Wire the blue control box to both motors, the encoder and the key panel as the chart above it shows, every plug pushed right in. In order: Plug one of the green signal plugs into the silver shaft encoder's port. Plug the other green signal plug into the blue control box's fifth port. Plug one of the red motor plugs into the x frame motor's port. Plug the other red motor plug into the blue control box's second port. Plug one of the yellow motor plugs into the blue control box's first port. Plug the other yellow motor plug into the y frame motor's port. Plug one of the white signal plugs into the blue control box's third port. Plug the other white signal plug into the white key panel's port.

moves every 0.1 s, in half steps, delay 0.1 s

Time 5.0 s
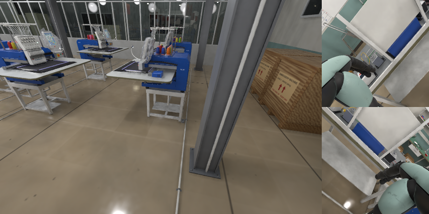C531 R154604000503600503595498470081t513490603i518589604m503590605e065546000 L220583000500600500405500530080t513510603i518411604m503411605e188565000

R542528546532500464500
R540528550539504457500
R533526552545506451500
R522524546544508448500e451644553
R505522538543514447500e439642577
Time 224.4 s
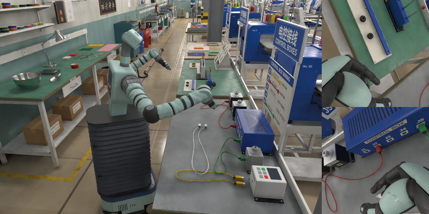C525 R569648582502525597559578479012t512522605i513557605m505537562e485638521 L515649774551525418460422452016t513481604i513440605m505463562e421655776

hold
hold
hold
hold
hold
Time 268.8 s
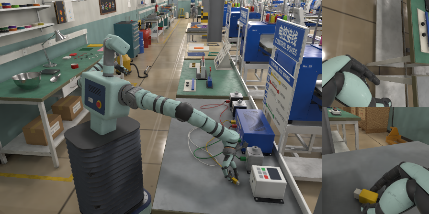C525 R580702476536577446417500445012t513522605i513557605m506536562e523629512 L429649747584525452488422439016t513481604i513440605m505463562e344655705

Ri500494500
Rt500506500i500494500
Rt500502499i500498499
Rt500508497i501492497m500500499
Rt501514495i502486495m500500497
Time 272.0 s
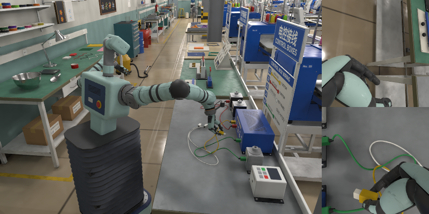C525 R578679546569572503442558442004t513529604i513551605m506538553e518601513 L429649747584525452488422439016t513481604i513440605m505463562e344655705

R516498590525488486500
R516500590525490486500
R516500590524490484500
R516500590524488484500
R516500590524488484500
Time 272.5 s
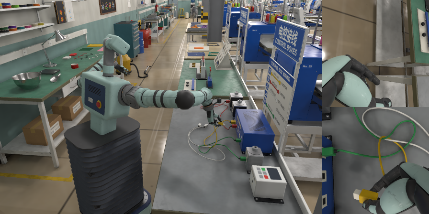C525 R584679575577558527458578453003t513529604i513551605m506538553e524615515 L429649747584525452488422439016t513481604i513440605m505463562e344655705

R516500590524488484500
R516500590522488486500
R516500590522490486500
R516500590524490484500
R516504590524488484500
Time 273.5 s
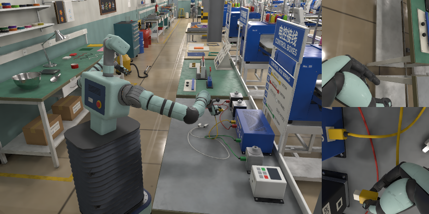C525 R595682624578520559487598484003t512529604i513551605m506538553e534647538 L429649747584525452488422439016t513481604i513440605m505463562e344655705

R554538567519490486500
R548534548515494490500
R539526529509496492500
R528514513
R516506500501500499500
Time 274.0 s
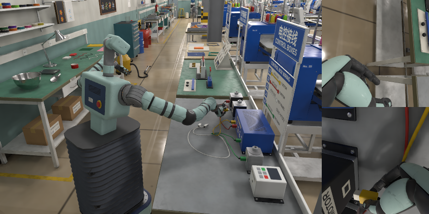C525 R609691641575503566497600499003t512529604i513552605m506538553e533659555 L429649747584525452488422439016t513481604i513440605m505463562e344655705

hold
R500498497
hold
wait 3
R500498497
hold
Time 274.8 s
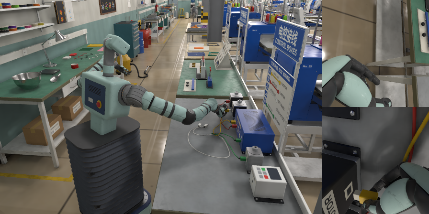C525 R611692641575502566498600500003t512529604i513552605m506538553e533659557 L429649747584525452488422439016t513481604i513440605m505463562e344655705

hold
hold
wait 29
R506494498504504507500
R510492496506506516500
R506494498505504512500
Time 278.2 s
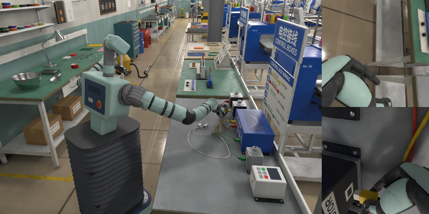C525 R612692641576503565496600501003t512529604i513552605m506538553e533659558 L429649747584525452488422439016t513481604i513440605m505463562e344655705

R501496499501502504500
hold
hold
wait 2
R500496497
R502498496
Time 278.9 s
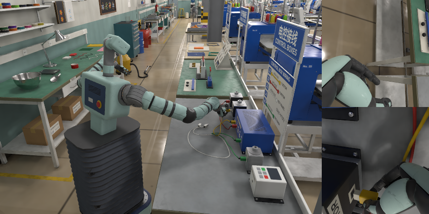C525 R613692641577506564490599502003t512529604i513552605m506538553e534658559 L429649747584525452488422439016t513481604i513440605m505463562e344655705

R504498496
R506498498
R507496496
R507496496
hold
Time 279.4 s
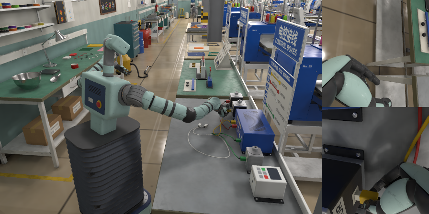C525 R615692641577506564490599502003t512529604i513552606m506538553e534657560 L429649747584525452488422439016t513481604i513440605m505463562e344655705

hold
hold
R506496498t504525489i505474487m500500501
R510496496t506533482i507467480
R513494497i507466480
R514494495t507533482
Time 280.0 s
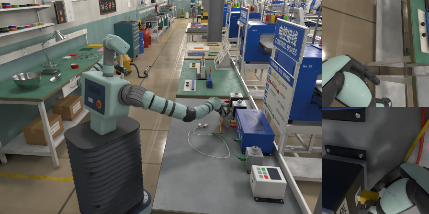C525 R616692640577506564490599502002t510530603i513551605m506538553e534657561 L429649747584525452488422439016t513481604i513440605m505463562e344655705

R517494495m500500499
R517494495
R514494495
R510494496
hold
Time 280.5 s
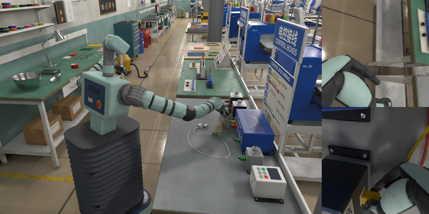C525 R617692640577506564490599502002t509531603i513552605m506538552e534656563 L429649747584525452488422439016t513481604i513440605m505463562e344655705

hold
R500496497
R492496499
hold
R496496498t506534481i507465479
hold
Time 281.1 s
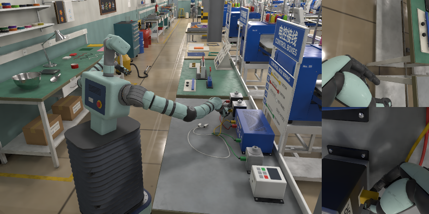C525 R617692640577506564490599502002t511530603i513551605m506538552e534657562 L429649747584525452488422439016t513481604i513440605m505463562e344655705

R496496498
Rt506533483
Rt505525489i505473486m499500502
Rt502507497i501490496m499499505
Rt502494501i500504500m499500506
Rt501492501i499505500m500499508
Rt501492501i499506500m500500507
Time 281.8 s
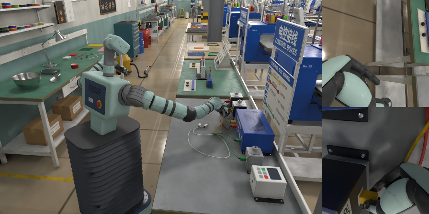C525 R617692640577506564490599502004t512528604i513552605m505537556e534657561 L429649747584525452488422439016t513481604i513440605m505463562e344655705

Rt500495500m500500506
Rt500499500i500501500m500501504
R499498496t500501500i500499500
R492496485i500498500
R485494474
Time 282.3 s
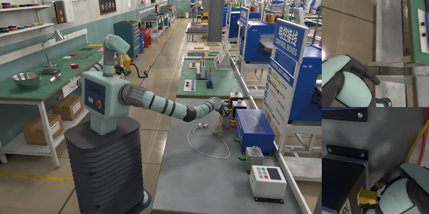C525 R616692640577506564490599502013t512521605i513558605m505537564e534657561 L429649747584525452488422439016t513481604i513440605m505463562e344655705

R475486472
R466476474m500500499
R448456487m500500498
R432438501e505472458
R419428511
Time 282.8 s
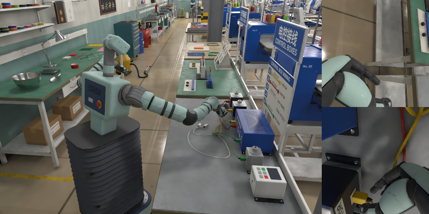C525 R610689635577506564490599502012t513522605i513556605m505537564e534656549 L429649747584525452488422439016t513481604i513440605m505463562e344655705

R414426512
R420436509
R430450508
R436460509
R440462508
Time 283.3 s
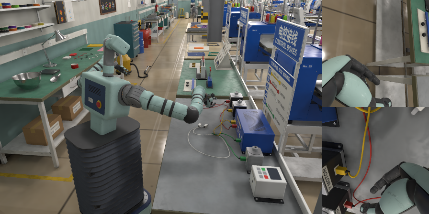C525 R587671637577506564490600502012t513522605i513556605m505537563e535648541 L429649747584525452488422439016t513481604i513440605m505463562e344655705

R446466505
R453470504
R466478504
R480486502
R490492501
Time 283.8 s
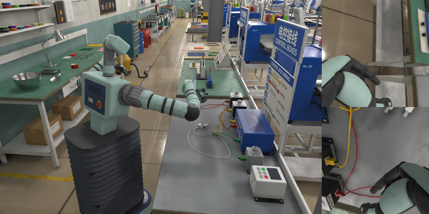C525 R574663639577506564490600502012t513522605i513556605m505537563e536644541 L429649747584525452488422439016t513481604i513440605m505463562e344655705

hold
hold
hold
B502503495
B509513482
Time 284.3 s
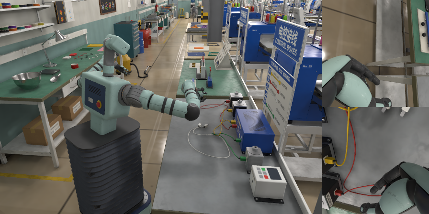C525 R573662639577506564490599502012t513522605i513556605m505537563e536644541 L429649747584525452488422439016t513481604i513440605m505463562e344655705

B516523468
B518525464
B513518473
B507510485
B507512483
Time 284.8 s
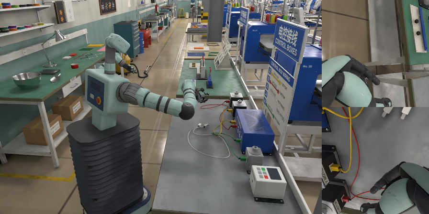C525 R575663637583507556490600502012t513522605i513556605m505537563e529644541 L443650758579524444482421441016t513481604i513440605m505463562e354655722

B512521470
B515525464
B513521471
B507512484
B505512485
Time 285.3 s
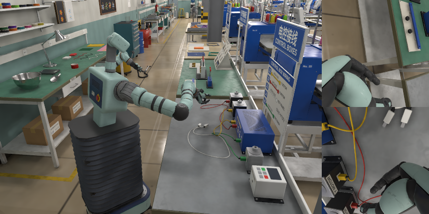C525 R577663631588507547491600504012t513522605i513556605m505537563e522644541 L458650765573524436476421443016t513481604i513440605m505463562e366655739

B509520473
B512526464
B511523469
B506513483
hold
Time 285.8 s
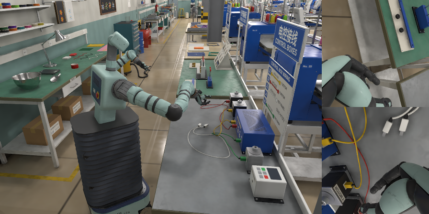C525 R576662624592506539491599505012t512522605i513556605m505537563e513644541 L470649769567525430471422445016t513481604i513440605m505463562e377655753

hold
hold
hold
hold
hold
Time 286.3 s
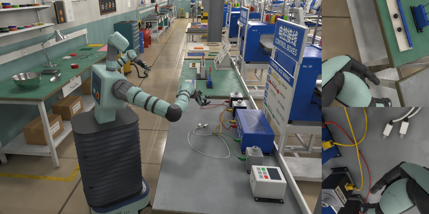C525 R576662623592506538491599506012t512522605i513556605m505537563e512644541 L471648768566525429470422445016t513481604i513440605m505463562e378655754

hold
hold
hold
hold
R497498503501500501500
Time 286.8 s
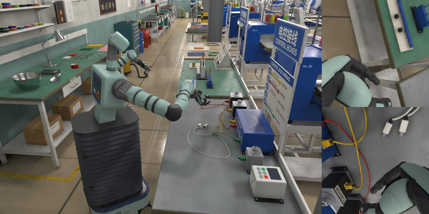C525 R576662623592506538491599505012t512522605i513556605m505537563e512644541 L471649769566525429470422445016t513481604i513440605m505463562e377655754

R494498508505498503500
R488500516514494507500e500502500
R481502524521492511500e500500500
R475500535529490517500e500502500
R467496545538488522500e499502499
